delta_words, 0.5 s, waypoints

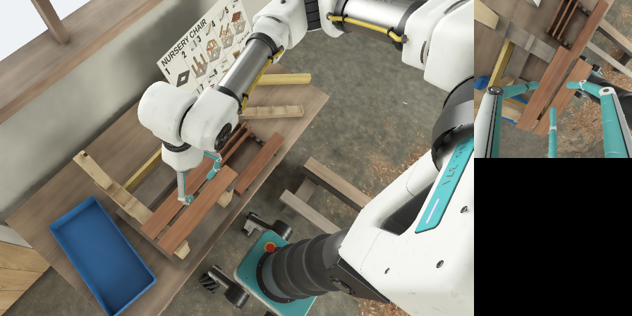R -50 718 245, 8 99 -6, 79 -10 -61, 66, tips 0 -40 199, 34 20 199, -34 20 199. Base. Camera 966, 7 92 40, 100 -8 0

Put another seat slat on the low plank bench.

R left 21 down 21 near 22 tipaway 0 open 1t500500500i499501500m500500500 B500500500
